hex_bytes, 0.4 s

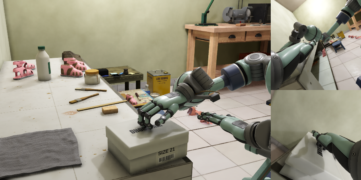R 60 361 730, -36 91 -19, -80 -41 -43, 0, tips 65 96 80, 23 80 105, 5 88 111, -13 79 107. L 263 396 722, -17 87 47, 42 49 -76, 28, tips 55 -104 74, 26 -141 100, 4 -153 102, -18 -144 98. Camera 1070, 0 30 95, 100 0 0

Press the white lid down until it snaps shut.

7FE867753800800800FFF8008008008008008007F57D57F9800800800800800800800800800B3B800800800800800800800800800800800800
